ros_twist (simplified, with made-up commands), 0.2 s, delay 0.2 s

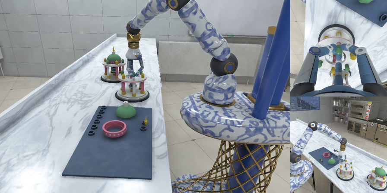R 470 -224 162, -1 0 -100, 99 -12 -1, 13, tips 0 -15 146, 12 7 146, -13 7 146. Base. Camera 389 849 509, 1 -91 -41, -100 -2 2

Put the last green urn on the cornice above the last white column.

twist: {linear: {x: -0.001, y: 0.002, z: -0.013}, angular: {x: -0.01, y: 0.04, z: 0.00}}
gripper: {position: 0.000}
thumb: {thumb_x: 0.000, thumb_y: 0.000, thumb_z: 0.000}
index: {index_x: 0.000, index_y: 0.000, index_z: 0.000}
middle: {middle_x: 0.000, middle_y: 0.000, middle_z: 0.000}
cmd_vel: {linear: {x: 0.000, y: 0.000}, angular: {z: 0.00}}
